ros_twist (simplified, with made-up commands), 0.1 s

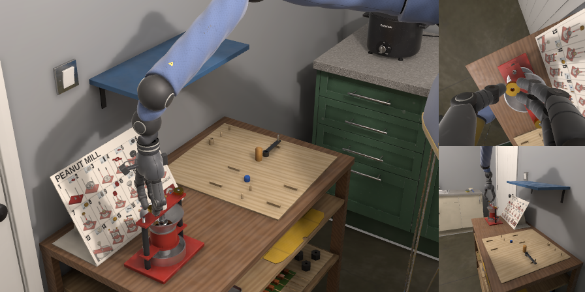R 919 -19 1035, 0 0 -100, 46 -89 0, 19, tips 0 -22 176, 15 18 177, -15 19 178. Base. Camera 715 1521 2129, 1 -86 -51, -100 0 -1

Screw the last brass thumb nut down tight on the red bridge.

twist: {linear: {x: 0.063, y: 0.020, z: -0.015}, angular: {x: 0.00, y: 0.00, z: 0.00}}
gripper: {position: 0.004}
thumb: {thumb_x: 0.000, thumb_y: 0.000, thumb_z: 0.000}
index: {index_x: 0.000, index_y: 0.000, index_z: 0.000}
middle: {middle_x: 0.000, middle_y: 0.000, middle_z: 0.000}
cmd_vel: {linear: {x: 0.000, y: 0.000}, angular: {z: 0.00}}
